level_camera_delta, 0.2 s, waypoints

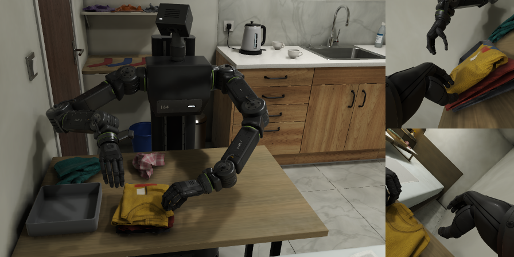R -201 562 833, 14 91 -40, 30 -42 -85, 46, tips 12 11 105, 18 68 105, 3 69 105, -10 69 103, -23 71 91. L -55 668 865, -53 83 -19, 78 56 28, 20, tips 13 -23 104, 17 -56 105, 3 -57 105, -10 -56 102, -23 -58 92. Base. Camera 1489, 1 42 91, 100 -2 0

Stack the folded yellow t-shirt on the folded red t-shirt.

R500500500500500500499t500500500i500500500m500500500r500500500l500501500 L499502501500500500493t500498500i500503500m500502500r500505500l500505500 B500500500
